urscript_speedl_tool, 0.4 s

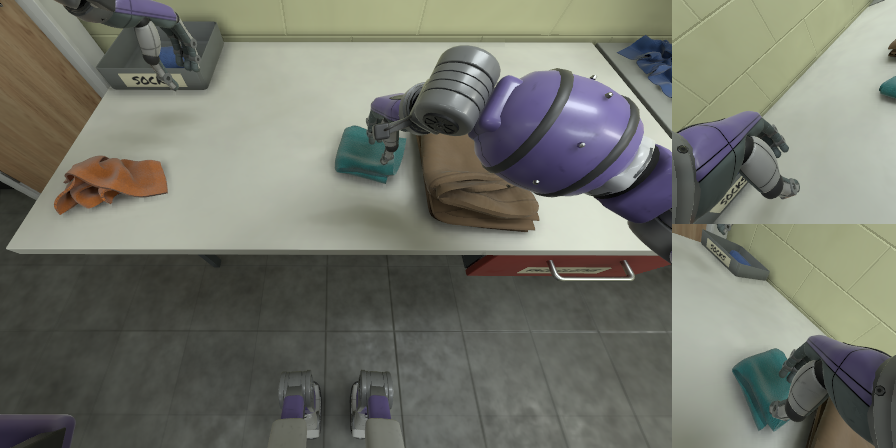R 85 376 367, -2 100 5, -28 -5 96, 37, tips 15 21 124, 21 73 125, 4 73 125, -12 73 122. L -281 290 467, 0 100 0, -35 0 -94, 43, tips 15 -18 125, 21 -76 126, 4 -75 126, -12 -76 122. Base. Head 0 62. Camera 1252, 0 88 47, 100 0 0

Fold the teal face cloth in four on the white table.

speedl(in_tool([-0.010, -0.025, 0.023, 0.00, -0.05, 0.71]), a=5) # right
rq_move(156) # right
set_thumb([0.000, 0.000, 0.000]) # right
set_index([0.000, 0.000, 0.000]) # right
set_middle([0.000, 0.000, 0.000]) # right
set_ring([0.000, 0.000, 0.000]) # right
speedl(in_tool([0.000, 0.000, 0.000, 0.00, 0.00, 0.00]), a=5) # left
rq_move(141) # left
set_thumb([0.000, 0.000, 0.000]) # left
set_index([0.000, 0.000, 0.000]) # left
set_middle([0.000, 0.000, 0.000]) # left
set_ring([0.000, 0.000, 0.000]) # left
set_base([0.000, 0.000, 0.000])
set_head([0.00, 0.00])
